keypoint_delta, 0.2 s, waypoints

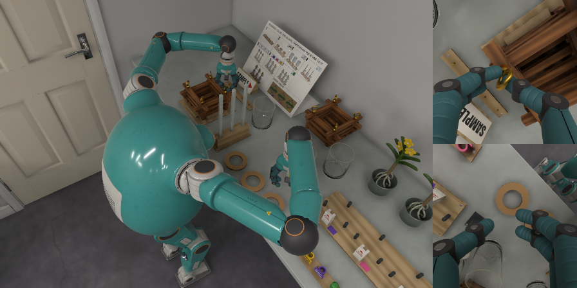R 245 972 619, 0 100 -1, -97 0 23, 25, tips 0 -22 146, 12 21 147, -12 20 146. L 52 1039 1182, -1 100 0, -100 -1 8, 8, tips 0 5 143, 12 -11 145, -12 -31 146. Base. Camera 1178, 1 78 63, 100 -1 0

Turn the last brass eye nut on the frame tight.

R500500500496500501505500499t500501500i500500500m500500500 L501500499484499502516500500t500511498i500487501m500500500 B500500500
